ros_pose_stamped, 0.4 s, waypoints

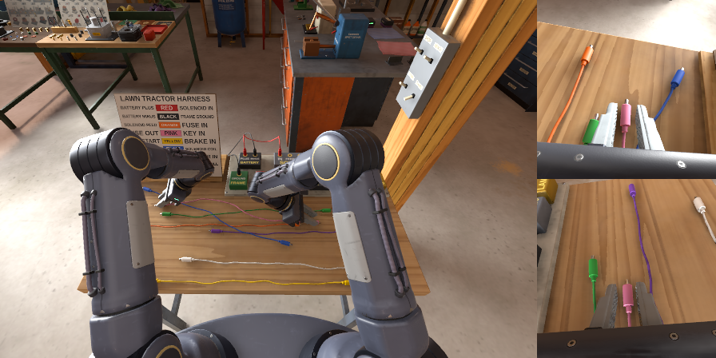R 460 -145 30, -3 -73 -68, -100 5 0, 22. L 530 369 30, -9 72 -68, 99 12 0, 22. Base. Head 0 49. Camera 53 1 692, 66 0 -75, 0 -100 0
right_pose: {position: {x: 0.4601, y: -0.1447, z: 0.0297}, orientation: {x: 0.631, y: -0.664, z: 0.278, w: 0.290}}
right_gripper: {position: 0.0223}
left_pose: {position: {x: 0.5298, y: 0.3695, z: 0.0298}, orientation: {x: -0.609, y: -0.687, z: -0.263, w: 0.298}}
left_gripper: {position: 0.0223}
base: {forward: 0.0000, left: 0.0000, turn_left: 0.000}
head: {pan: 0.001, tilt: 0.851}

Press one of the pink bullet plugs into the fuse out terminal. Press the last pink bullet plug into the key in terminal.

right_pose: {position: {x: 0.4596, y: -0.1450, z: 0.0161}, orientation: {x: 0.624, y: -0.657, z: 0.292, w: 0.306}}
left_pose: {position: {x: 0.5297, y: 0.3707, z: 0.0159}, orientation: {x: -0.601, y: -0.679, z: -0.281, w: 0.314}}
base: {forward: -0.0001, left: 0.0000, turn_left: 0.000}
head: {pan: -0.001, tilt: 0.851}
